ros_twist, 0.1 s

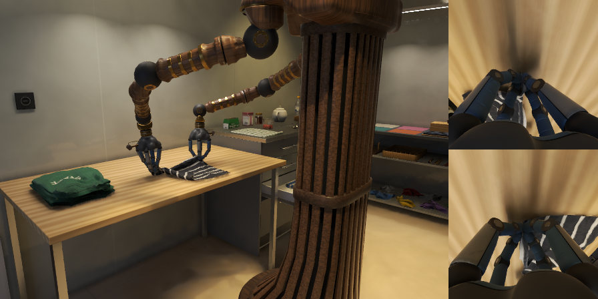R 755 -35 847, -7 9 -99, -70 70 11, 1, tips 0 -11 175, 11 0 174, 2 9 174, -10 -2 174. L 754 298 847, -7 -9 -99, 70 70 -11, 0, tips 0 7 182, 12 -3 175, 5 -12 183, -9 -3 181. Base. Camera -652 1182 1319, 68 -69 -22, -71 -70 0

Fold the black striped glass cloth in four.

right_twist: {linear: {x: 0.000, y: 0.000, z: 0.000}, angular: {x: 0.00, y: 0.00, z: 0.00}}
right_gripper: {position: 0.000}
right_thumb: {thumb_x: 0.000, thumb_y: 0.000, thumb_z: 0.000}
right_index: {index_x: 0.000, index_y: 0.000, index_z: 0.000}
right_middle: {middle_x: 0.000, middle_y: 0.000, middle_z: 0.000}
right_ring: {ring_x: 0.000, ring_y: 0.000, ring_z: 0.000}
left_twist: {linear: {x: 0.000, y: 0.000, z: 0.000}, angular: {x: 0.00, y: 0.00, z: 0.00}}
left_gripper: {position: 0.000}
left_thumb: {thumb_x: 0.000, thumb_y: 0.000, thumb_z: 0.000}
left_index: {index_x: 0.000, index_y: 0.000, index_z: 0.000}
left_middle: {middle_x: 0.000, middle_y: 0.000, middle_z: 0.000}
left_ring: {ring_x: 0.000, ring_y: 0.000, ring_z: 0.000}
cmd_vel: {linear: {x: 0.049, y: -0.001}, angular: {z: 0.00}}
